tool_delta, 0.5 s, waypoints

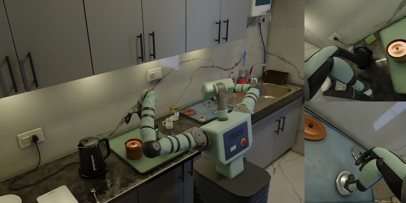R 495 946 2135, -1 100 4, -21 -4 98, 17, tips 14 19 90, 14 60 91, 5 36 63. L -132 710 1368, 0 100 0, 93 0 -37, 81, tips 13 10 103, 18 -89 104, 3 -90 105. Base. Camera 1060, -2 39 92, 100 5 0

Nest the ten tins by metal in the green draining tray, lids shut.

R446524564499499507501t500500500i500500500m500500500 L500500500500500500500 B500500500
